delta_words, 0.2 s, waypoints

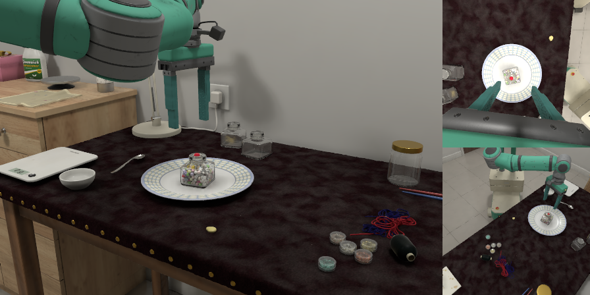R -76 249 977, 1 100 0, -68 1 -74, 85. Camera 419, 0 31 95, 100 1 0

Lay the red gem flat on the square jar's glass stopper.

R left 15 up 19 near 13 tipaway 0
